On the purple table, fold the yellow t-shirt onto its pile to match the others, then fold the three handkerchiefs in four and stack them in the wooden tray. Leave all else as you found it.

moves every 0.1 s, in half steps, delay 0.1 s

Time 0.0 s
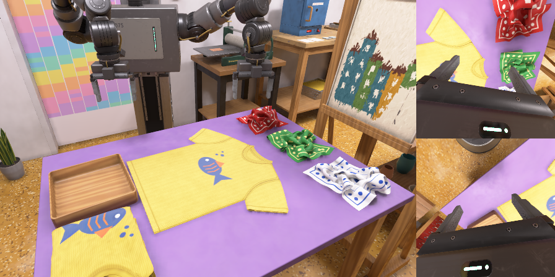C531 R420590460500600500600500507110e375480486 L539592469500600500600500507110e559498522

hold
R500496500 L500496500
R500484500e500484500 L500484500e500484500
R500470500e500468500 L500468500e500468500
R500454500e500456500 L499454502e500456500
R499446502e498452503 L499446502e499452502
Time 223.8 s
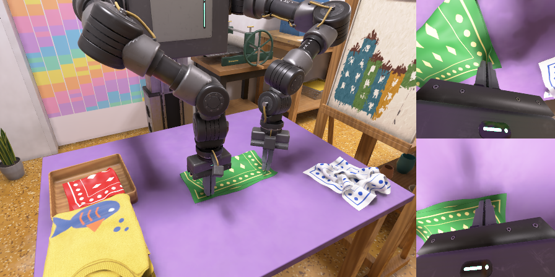C531 R500631387500600500411500454002e451524385 L546631414497599484597500477002e590528456

hold
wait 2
R500500500500500500540 L500498500500500500540
R500500500500500500540 L500498500500500500540
R500500500500500500540 L500500500500500500540
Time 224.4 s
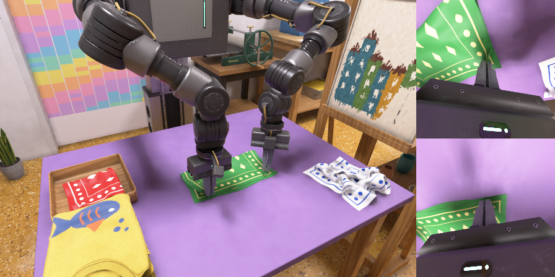C531 R501631387500600500411500454004e452525386 L546631414497599483597500477002e590529456

R499500502500500500533 L500500500500500500536
hold
hold
hold
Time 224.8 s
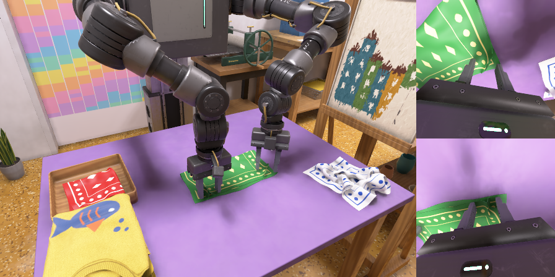C531 R500631387500600500411500454044e451525386 L546631414497599483597500477044e590529456

hold
R500486500 L500488503e503486500
R500470500 L502472504e507472500
R499458502 L504460505499502502500
R498456503500502500500 L502458507502504501500
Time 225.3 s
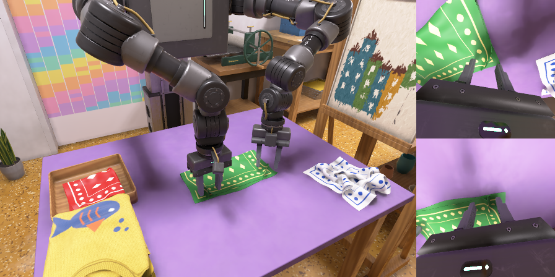C531 R500628387500600500411500454044e451523385 L546627415496599483597500477044e590526456

R498464506498502499500 L500464503502514501500
R498476509497500498500 L498474499503526500500
R493486512497500498500 L500480497504532498500
R492486514497500498500 L499482494505534496500
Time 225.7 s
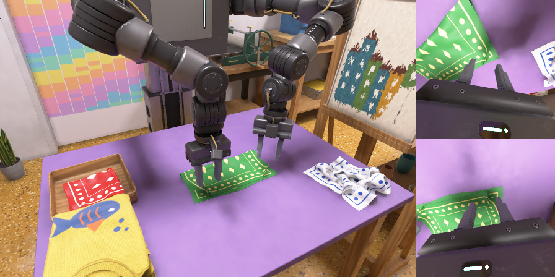C531 R500621389501600498411500455044e449518384 L546621415494599485594500465044e592521457

R492486517494500498500 L499484492504534498500
R494488521 L499484492506534499500
R493490522497500498500 L500486490506534499500e487476487
R492490524497500498500 L500486487504534498500
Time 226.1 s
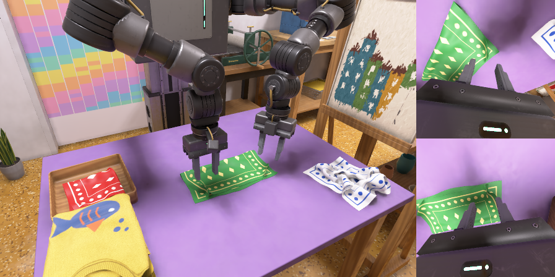C531 R498618393503600495411500455044e447516383 L546617414492599491582501443044e591517456

R489492524496500499500 L497488488504534498500
R489492524494500498500 L495488486504534498500
R491494525 L497492488504532498500
R492494527497500498500e506492502 L497492488504532498500
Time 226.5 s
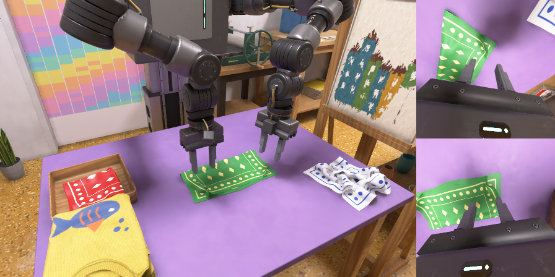C531 R496617398505600492411500455044e446514383 L546615410492600496564502423044e586512452

R492494527497500498500 L497492488504534498500
R492496527497500498500 L495494486504534498500
R492498527496500499500 L494496488505534496500
R495496524494500498500 L494496488505534496500
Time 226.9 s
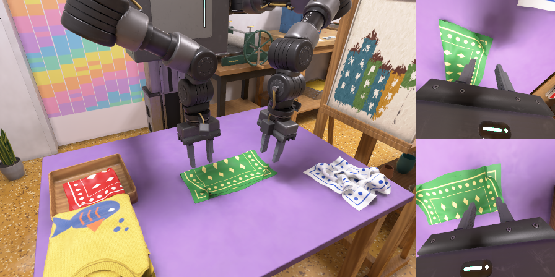C531 R494616403506599489411501455044e447513383 L545614408492600500546504411044e582510450

R494496521 L494496488506534499500
R494498521497500498500 L493496490506534499500
R495500519497500498500 L492498491504532498500
R498500516496500499500 L490498493504532498500
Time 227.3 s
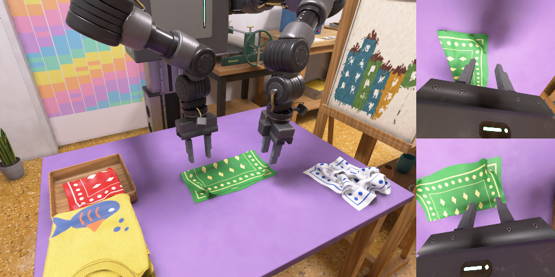C531 R493615408508599486411501455044e449513384 L544613406494600506523507403044e575509446

R499500514496500499500 L489500494502534501500
R502500514 L489500494501534506500e491506495
R505500514498500499500 L488502496501534508500
R507500513498500499500 L486502495501532508500
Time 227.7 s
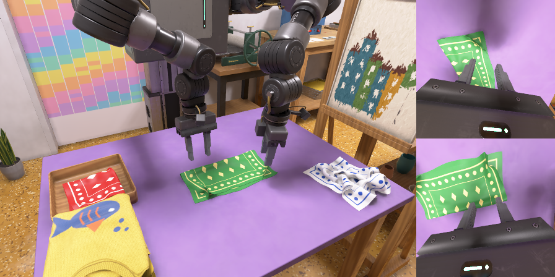C531 R493615411508598484411500455044e452514385 L541613404494599509499509400044e571508444

R507500513497500498500 L488502493501532506500
R508502516 L485502493501532506500
R509502517497500500500 L483502492501534506500
R512504517497500500500 L483504492501534508500e485516493
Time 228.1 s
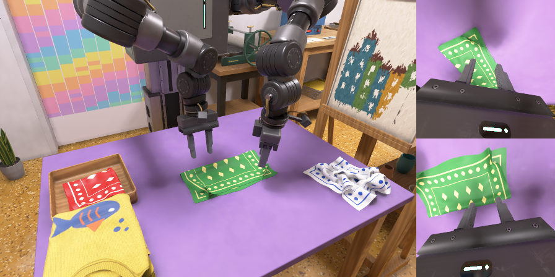C531 R495616413510598482411501455044e455514386 L539614403492599512475509404044e568509442

R515504517 L483504492501534508500
R515504517498500499500 L482506494501532508500
R517504518 L479506491500532507500
R517504518497500498500 L479508491501532506500e475520491
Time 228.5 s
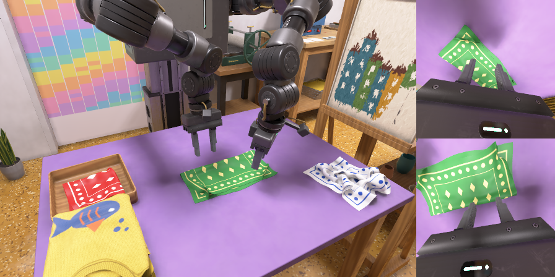C531 R498616417510598481411500455044e460515389 L535615401489598515452508413044e564511441

R518504516 L478508493501534506500
R519506517 L478510493502534507500
R522508517498500499500 L479510491501532508500e470520492
R521508516 L476510492500532507500e472522491
